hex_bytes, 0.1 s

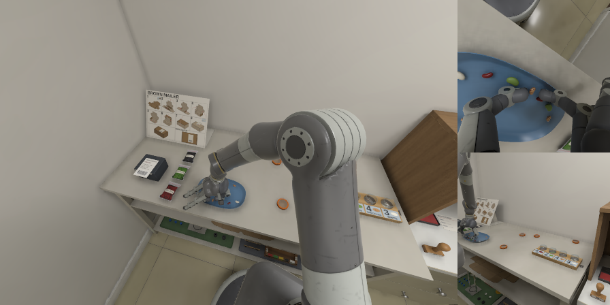R -80 752 388, -18 98 -5, -96 -19 -22, 18, tips 0 -22 158, 30 125 156, 0 19 160, -30 123 159. Base. Camera 764, 0 73 68, 100 0 0

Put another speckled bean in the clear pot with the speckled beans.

8007F880F800800800F1B800800800800800800800800800800800800800800800
